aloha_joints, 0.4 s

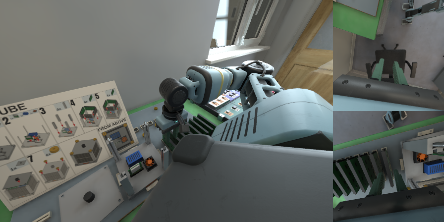R joints -30 99 64 141 96 -88 80, 330 -326 908, -1 1 -100, 35 94 1, 29. L joints 149 79 -83 122 116 -116 126, 346 381 1084, 0 0 -100, -97 25 0, 26. Torso joints 364. Base. Head -55 38. Camera 178 -71 1278, 45 -65 -62, -82 -57 0
[2.602, 1.371, -1.443, 2.137, 2.025, -2.024, 2.197, 0.23, -0.531, 1.733, 1.111, 2.462, 1.667, -1.535, 1.388, 0.26, 0.364, 0.000, 0.000, 0.000, -0.966, 0.666]

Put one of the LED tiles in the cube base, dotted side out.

[2.602, 1.371, -1.443, 2.138, 2.025, -2.024, 2.197, 0.23, -0.554, 1.731, 1.081, 2.472, 1.613, -1.505, 1.396, 0.26, 0.364, 0.000, 0.000, 0.000, -0.965, 0.666]
